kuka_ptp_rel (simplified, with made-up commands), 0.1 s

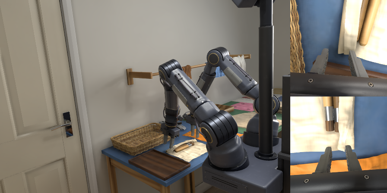R joints -29 51 -35 104 13 28 -95, 484 -169 56, 9 0 -100, 100 -3 9, 26. L joints -21 56 0 94 -49 32 -31, 525 30 52, 25 0 -97, -97 3 -25, 40. Torso joints 523. Base. Camera -471 996 631, 75 -63 -20, -65 -76 -9

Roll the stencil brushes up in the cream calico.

R: PTP_REL {A1 1.09, A2 0.64, A3 0.29, A4 -1.62, A5 -0.12, A6 2.02, A7 -0.32}
L: PTP_REL {A1 0.47, A2 0.57, A3 0.08, A4 -0.83, A5 0.06, A6 0.05, A7 -0.55}
